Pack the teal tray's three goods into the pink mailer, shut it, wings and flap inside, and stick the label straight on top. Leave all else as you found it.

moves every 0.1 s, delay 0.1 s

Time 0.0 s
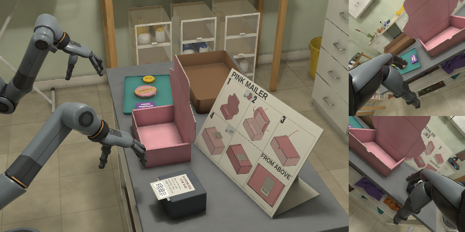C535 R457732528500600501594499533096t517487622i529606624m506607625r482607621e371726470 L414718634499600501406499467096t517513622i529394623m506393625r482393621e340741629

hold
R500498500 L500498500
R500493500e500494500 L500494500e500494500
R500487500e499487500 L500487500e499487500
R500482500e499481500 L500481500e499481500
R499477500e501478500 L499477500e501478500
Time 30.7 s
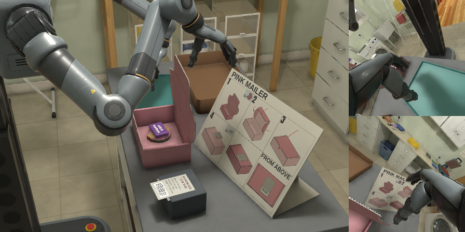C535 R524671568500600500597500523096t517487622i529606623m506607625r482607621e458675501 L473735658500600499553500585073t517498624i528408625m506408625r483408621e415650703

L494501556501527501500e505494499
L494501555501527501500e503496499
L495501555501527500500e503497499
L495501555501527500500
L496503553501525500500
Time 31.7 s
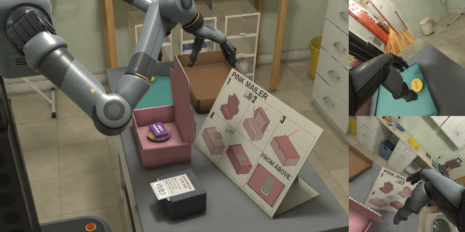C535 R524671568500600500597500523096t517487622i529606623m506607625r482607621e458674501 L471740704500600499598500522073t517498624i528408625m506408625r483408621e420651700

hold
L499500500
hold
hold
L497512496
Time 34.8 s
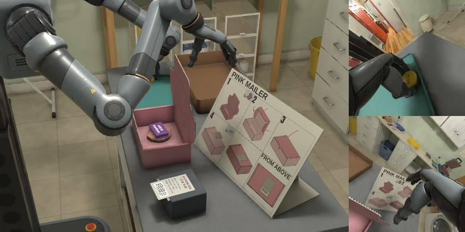C535 R524671568500600500597500523096t517487622i529606623m506607625r482607621e458675501 L468760701500600500597500523044t516486623i526424625m506426624r486432621e423661694

L500489500
L500476501
L500466501
L500461498500499500500
L501458489500494500500
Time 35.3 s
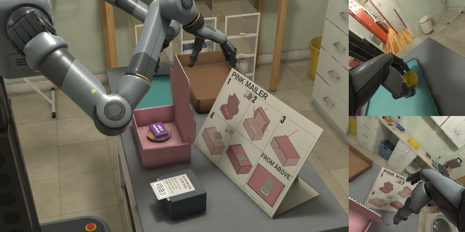C535 R524671568500600500597500523096t517487622i529606623m506607625r482607621e458675501 L468746700500600500597500524044t517487623i526425625m506426624r486432621e419654700

L502461478500487500500e493478511
L504476464500479500500e496487506
L506492453499473501500e501498500
L506500448499470501500
L506500447499469500500
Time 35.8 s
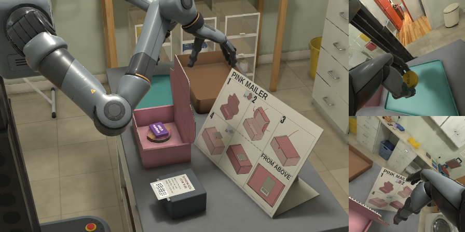C535 R524671568500600500597500523096t517487622i529606623m506607625r482607621e458674501 L471735680500600501580499560044t517487623i526425625m506426624r486432621e416648703

L505500447499469500500
L505500447499469500500
L506500447499470500500e495502502
L506500446499469499500e496501502
L506500447499469499500e497502501
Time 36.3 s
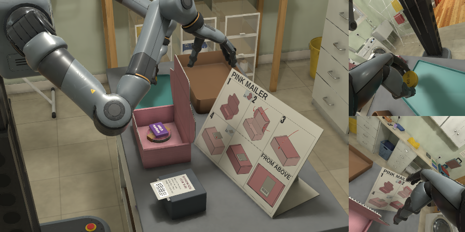C535 R524671568500600500597500523096t517487622i529606623m506607625r482607621e458675501 L474735652500600501535499594044t517487623i526425625m506426624r486432621e414650704

L506501447499469499500e498503500
L506501447499470499500e502503498
L505500446499470499500
L506500447499470499500
L505500448498471499500
